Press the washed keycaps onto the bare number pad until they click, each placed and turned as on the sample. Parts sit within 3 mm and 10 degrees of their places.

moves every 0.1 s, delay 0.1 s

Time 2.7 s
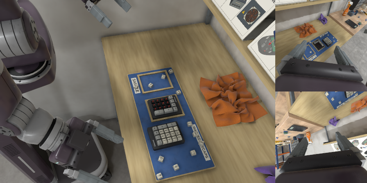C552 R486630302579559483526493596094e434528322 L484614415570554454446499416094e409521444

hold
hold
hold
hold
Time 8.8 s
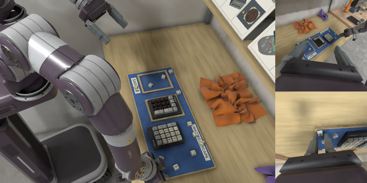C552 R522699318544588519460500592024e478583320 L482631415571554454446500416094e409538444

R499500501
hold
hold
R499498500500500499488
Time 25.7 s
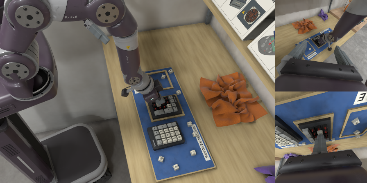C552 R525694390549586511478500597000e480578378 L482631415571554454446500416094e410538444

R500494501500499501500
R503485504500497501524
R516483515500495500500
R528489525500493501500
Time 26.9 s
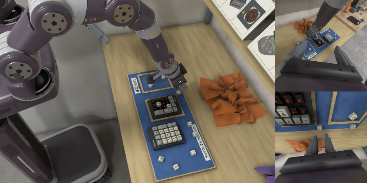C552 R547692409544588519460501592024e487583386 L482631415571554454446500416094e409538444

hold
hold
R500499500
R500499500
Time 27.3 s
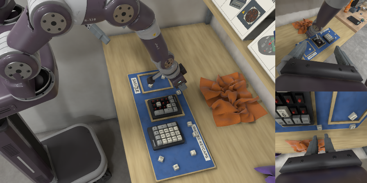C552 R547692409544588519460501592024e487583386 L482631415571554454446499416094e409538444

hold
hold
R499508500
R499516500
R499516500501500501500
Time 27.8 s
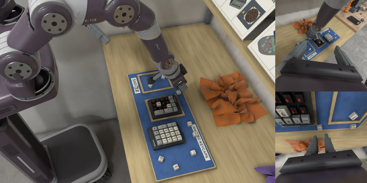C552 R547695409544588519460500592024e488586386 L482631415571554454446500416094e409538444

R499510500
R498505499
R498502500
hold
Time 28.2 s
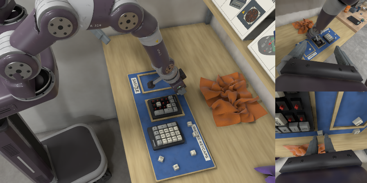C552 R547699409543588519460499592024e490589386 L482631415571554454446499416094e409538444

hold
hold
R499499500500500500488
hold
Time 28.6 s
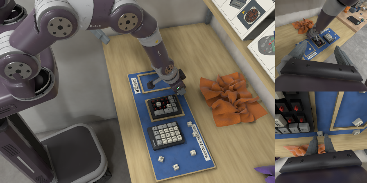C552 R547699409543588519460499592020e490589386 L482631415571554454446499416094e409538444

hold
hold
R499499500499500499496
hold
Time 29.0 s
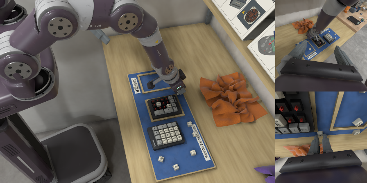C552 R547699409544588519460500592015e489589386 L482631415571554454446499416094e409538444

R499499500500500500500
hold
hold
hold
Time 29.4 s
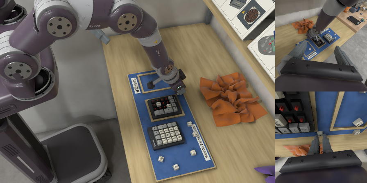C552 R547699409544588519460500592015e489589386 L482631415571554454446499416094e409538444

R496488499500494500500
R492478497500486500500
R485475495500478500500
R479478493500471500500
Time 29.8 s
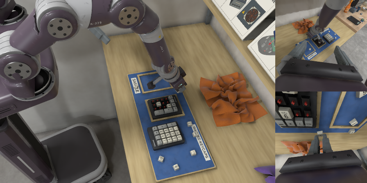C552 R545692408540588526444501583015e492580383 L482631415571554454446499416094e409538444

R475486492500468501500
R474494491500468501500
R475498491501468501500
R476500491501468501500
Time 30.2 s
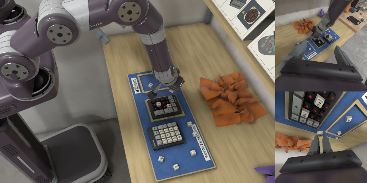C552 R535688404524588541412501548015e494575374 L482631415571554454446499416094e409538444

R476501490500468501500
R475501489500468501500
R475501489500468500500
R476503489499469500500
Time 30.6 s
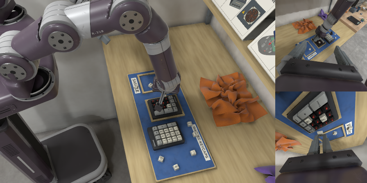C552 R526689399502588548400501503015e495576368 L482631415571554454446499416094e409538444

R480505491499475500500
R487505493500483501500
R492503496500491501500
hold
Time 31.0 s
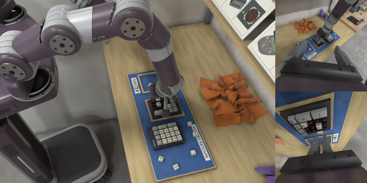C552 R520691396489588546403500476015e497579367 L482631415571554454446499416094e409538444

hold
R499499501
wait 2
R500503501500500499500
R500507501
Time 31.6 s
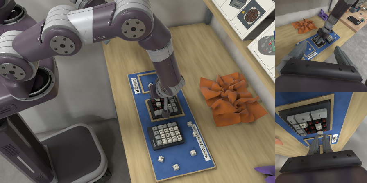C552 R520692396489588546403500476015e497579367 L482631415571554454446499416094e409538444

R500506501
R499504500
hold
hold
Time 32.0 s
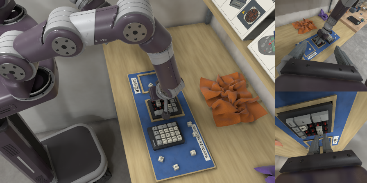C552 R521694397489588546403501476015e497581367 L482631415571554454446499416094e409538444

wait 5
R498499500500500500514
R498499500500500500506
hold
hold
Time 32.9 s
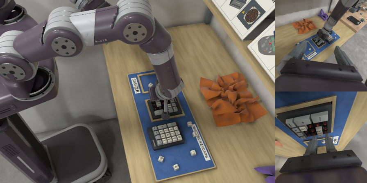C552 R520694396489588546403501476021e497581367 L482631415571554454446500416094e409538444

R499497501
R499493501
R499492501500500499479
hold
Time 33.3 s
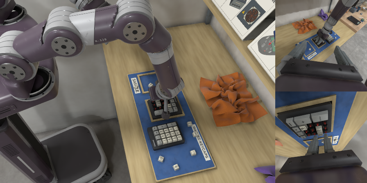C552 R521693397490588546403501476000e497579367 L482631415571554454446499416094e409538444

hold
hold
R499502500
R499507500
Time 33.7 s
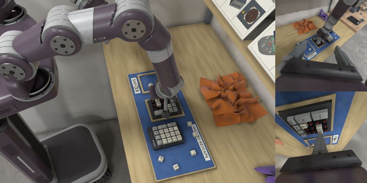C552 R521693397490588546403501476000e497580367 L482631415571554454446499416094e409538444

R498508500
R498505500500500500500
hold
hold
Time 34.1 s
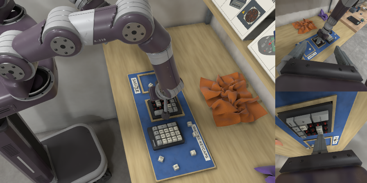C552 R521694397490588546403502476000e497581367 L482631415571554454446499416094e410538444

hold
R497494501500502500500
R495485504499505500524
R489484513499510500500
R480489521499515500500
